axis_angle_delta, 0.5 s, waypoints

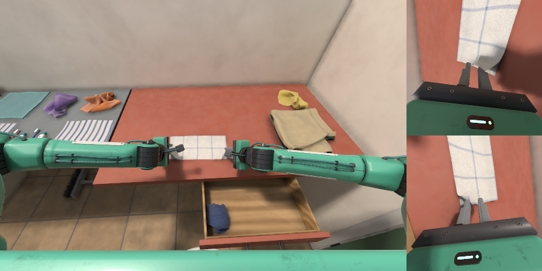R 563 -110 853, 62 41 -67, 73 1 68, 17. L 577 149 860, 68 -14 -72, -73 -2 -69, 17. Base. Head 0 48. Camera 134 0 1444, 67 0 -75, 0 -100 0

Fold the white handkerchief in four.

right position: -2.7 -1.8 2.9; rotation: 0.68 -0.15 0.72 0.1
left position: -2.9 0.5 3.2; rotation: -0.25 -0.62 -0.75 0.1
base: 0.0 0.0 0.0
head: -0.1 0.0
